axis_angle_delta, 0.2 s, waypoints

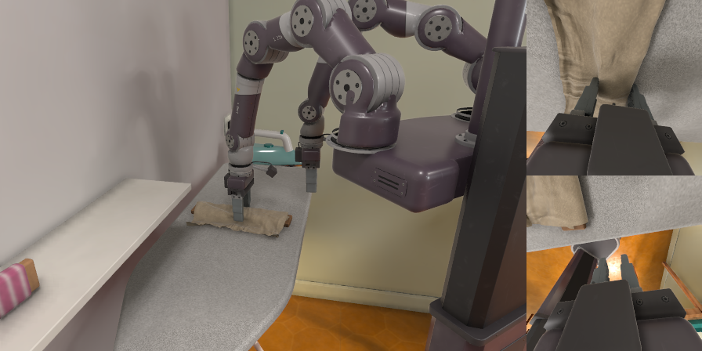R 361 71 972, -3 -4 -100, 78 -63 1, 24. L 439 261 898, 0 -1 -100, 71 -70 0, 53. Base. Camera -446 689 1410, 81 -46 -37, -49 -87 0

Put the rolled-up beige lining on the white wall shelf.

right position: 0.0 0.0 0.0
left position: -0.3 0.3 2.8; rotation: -0.01 0.01 -1.00 4.5; gripper: 5.0
base: 0.0 0.0 0.0
